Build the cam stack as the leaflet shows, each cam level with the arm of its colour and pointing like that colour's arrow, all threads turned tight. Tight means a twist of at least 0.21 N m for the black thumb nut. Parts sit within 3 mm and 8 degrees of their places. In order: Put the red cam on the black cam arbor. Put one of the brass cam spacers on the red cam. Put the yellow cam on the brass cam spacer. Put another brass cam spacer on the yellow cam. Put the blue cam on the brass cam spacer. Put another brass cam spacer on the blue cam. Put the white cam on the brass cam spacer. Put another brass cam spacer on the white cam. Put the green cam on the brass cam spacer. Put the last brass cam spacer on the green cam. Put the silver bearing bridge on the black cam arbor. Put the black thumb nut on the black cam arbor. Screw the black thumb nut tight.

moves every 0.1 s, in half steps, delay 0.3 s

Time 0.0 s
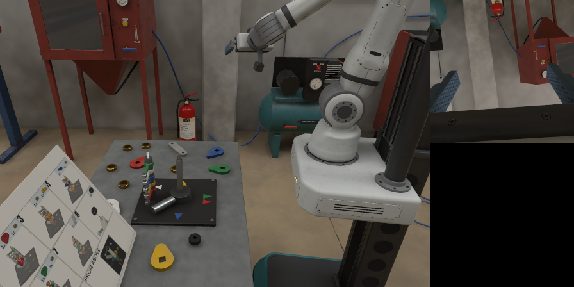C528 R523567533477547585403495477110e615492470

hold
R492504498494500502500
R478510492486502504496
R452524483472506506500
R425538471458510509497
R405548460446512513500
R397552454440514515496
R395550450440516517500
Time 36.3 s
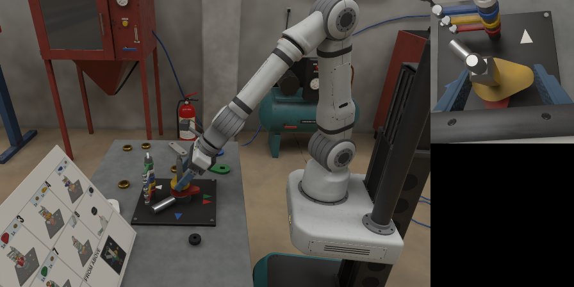C528 R474639444441581500500500600076e572528467

hold
hold
R500500500500500500512
hold
hold
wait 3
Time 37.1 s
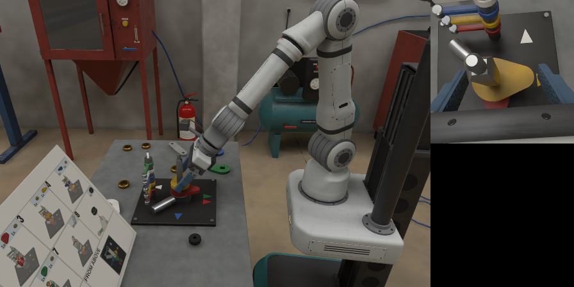C528 R474639444442581500500500600088e572528467

R510492500
R522484500500500500496
R540474509500500498500
R546470519500500496484
R537478539500500494500
R521490552500498492485
R503504568500498490500
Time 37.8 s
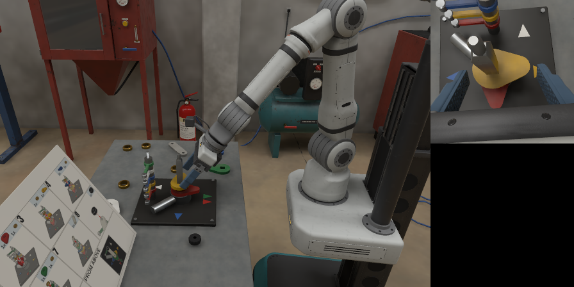C528 R480635446443582500500500600076e581527470

R489510576500498490492
R474518586502498488500
R464524589502496488500
R456528591500496488500
R454534587500496488500
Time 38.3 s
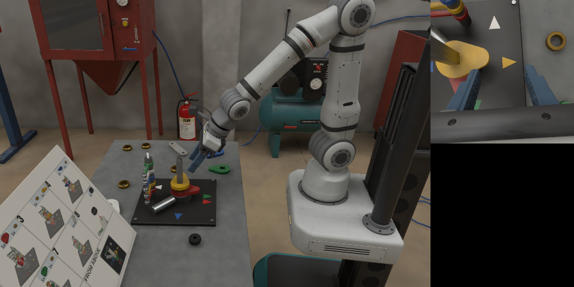C528 R480636462449586499499500600055e582527473

R453542573502498490500
R457550555502498494500
R467544531
R480534516500500498500
R490516504
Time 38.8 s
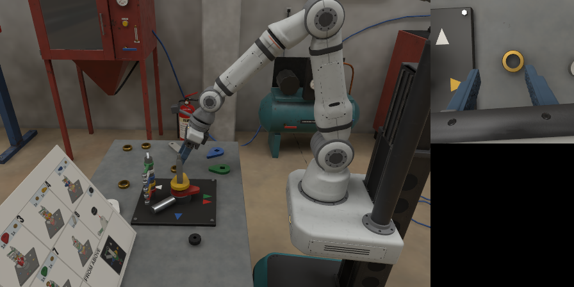C528 R469645481457590498496500600055e563530477

R496506500
hold
hold
hold
R498506500500500500497
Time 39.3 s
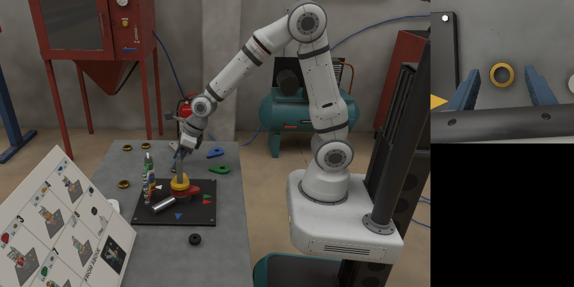C528 R466650483458591498496500600055e558532478

R496514498500500500493
R494522498
R496524498500500500491
R498520500
R498512500
hold
